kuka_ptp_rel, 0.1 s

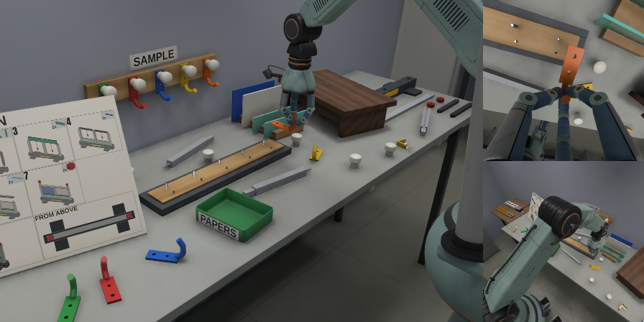R joints -2 41 84 0 47 94, 559 19 122, 0 0 -100, -4 -100 0, 6, tips 0 -10 146, 10 6 146, -10 6 146. Torso joints 279. Base. Camera -409 860 662, 73 -50 -47, -55 -83 4

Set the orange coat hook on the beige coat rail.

PTP_REL {A1 -0.78, A2 1.10, A3 -1.08, A4 -0.12, A5 0.04, A6 0.38}
GRIP(2.6)
